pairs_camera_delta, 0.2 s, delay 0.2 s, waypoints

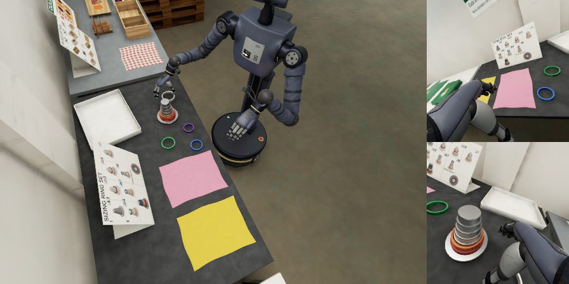R -311 -307 1426, 7 76 65, -90 33 -29, 96, tips 15 -11 123, 21 105 124, 4 105 125, -12 106 121, -28 102 103. L 116 -65 1129, -29 52 80, 62 -53 57, 96, tips 15 12 123, 21 -106 124, 4 -106 125, -13 -107 122, -28 -104 102. Base. Camera 1159, 5 -53 -85

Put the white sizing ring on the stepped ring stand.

R: position x=-4 y=-33 z=+39 rotation rx=-2.7 ry=+1.2 rz=-1.2 thumb thumb_x=+0 thumb_y=-1 thumb_z=+0 index index_x=+0 index_y=-1 index_z=+0 middle middle_x=+0 middle_y=-1 middle_z=+1 ring ring_x=+0 ring_y=+0 ring_z=+0 little little_x=-1 little_y=+2 little_z=-1 | L: position x=+1 y=-1 z=+0 rotation rx=-0.1 ry=+0.0 rz=+0.0 | base forward=+0 left=+0 turn_left=+0.0
